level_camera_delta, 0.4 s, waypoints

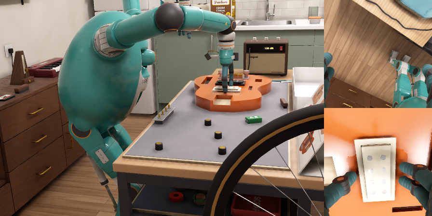R 233 394 1557, 2 100 3, 28 -3 96, 62, tips 0 -40 145, 12 39 147, -12 39 147. L 112 270 2228, 0 100 0, 22 0 -98, 126, tips 0 75 145, 12 -74 147, -12 -74 147. Base. Camera 1324, -1 29 96, 100 4 0

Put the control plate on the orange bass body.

R498489499500500500504t500498500i500502500m500502500 L500499500500500500500 B500500501
